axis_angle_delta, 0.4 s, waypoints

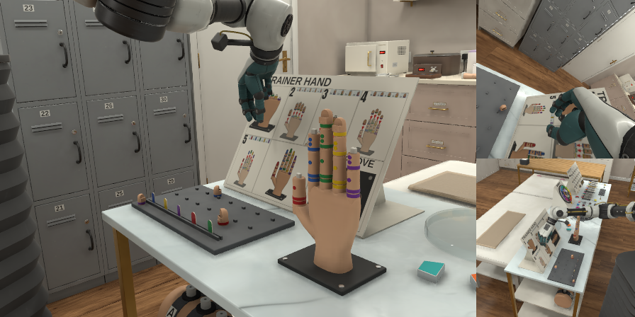R 433 -491 186, 7 -8 -99, 73 68 0, 22, tips 15 28 124, 24 65 125, 7 66 126, -10 40 66, -22 39 59. Base. Camera -478 -833 331, 89 38 -24, 38 -92 -5

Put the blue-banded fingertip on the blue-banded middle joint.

position: -2.7 3.9 -6.0; rotation: -0.04 -0.08 1.00 34.4; gripper: 2.2; thumb: 0.0 0.0 0.0; index: 0.0 0.0 0.0; middle: 0.0 0.0 0.0; ring: 0.0 0.0 0.0; little: 0.0 0.0 -0.1
base: 0.0 0.0 0.0
